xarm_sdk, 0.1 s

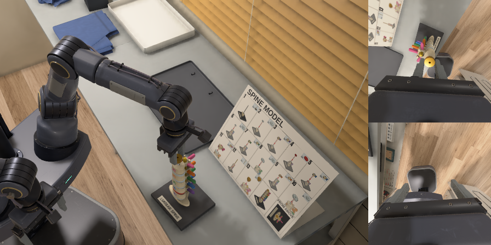R 369 -152 1042, 0 0 -100, 0 -100 0, 110. L 547 197 1060, 1 0 -100, -6 -100 0, 27. Base. Camera 918 -346 1981, -35 55 -76, 85 53 -1
right.set_servo_cartesian([369.5, -151.9, 1042.4, 180.0, 0.1, 0.0])
right.set_gripper_position(850)
left.set_servo_cartesian([546.7, 197.5, 1059.5, -179.8, -0.4, -3.3])
left.set_gripper_position(206)
base.move(0.0, 0.0, 0.0)

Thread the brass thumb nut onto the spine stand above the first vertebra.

left.set_servo_cartesian([547.3, 198.2, 1053.8, -179.8, -0.4, -3.3])
left.set_gripper_position(10)
